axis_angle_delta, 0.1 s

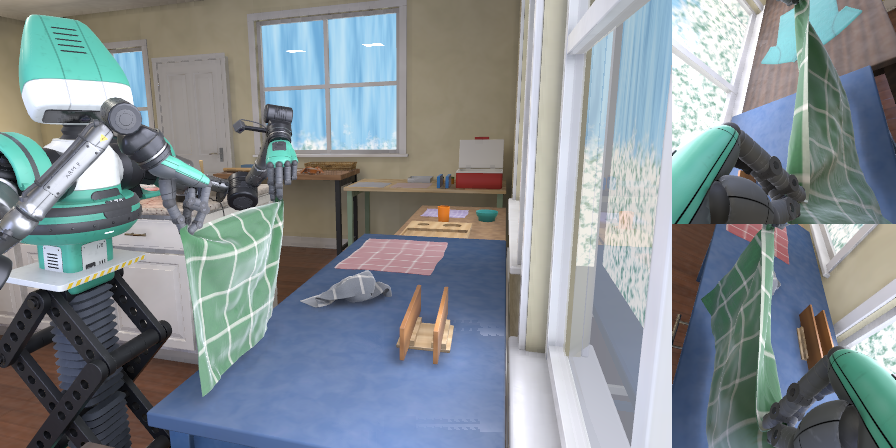R 437 -189 1151, -1 0 -100, 43 90 0, 0, tips 14 40 124, 23 45 124, 6 50 125, -10 43 56, -22 42 51. L 440 185 1153, 0 1 -100, -42 91 0, 0, tips 14 -41 124, 24 -49 125, 6 -51 124, -10 -43 56, -22 -41 51. Base. Camera 968 -935 1329, -31 93 -20, 95 31 -3

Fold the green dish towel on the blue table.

right position: -3.1 0.1 0.8; rotation: 0.40 0.82 0.40 0.3; thumb: 0.7 4.0 -2.3; index: -0.7 -1.7 -0.9; middle: -0.2 -2.0 -1.3; ring: 0.0 0.0 0.0; little: 0.0 0.0 0.0
left position: -3.1 0.1 0.7; rotation: -0.30 0.89 -0.33 0.4; gripper: 0.0; thumb: 0.7 -3.9 -2.3; index: -0.7 2.0 -1.0; middle: -0.1 1.6 -1.0; ring: 0.0 0.0 0.0; little: 0.0 0.0 0.0
base: 0.0 0.0 0.0
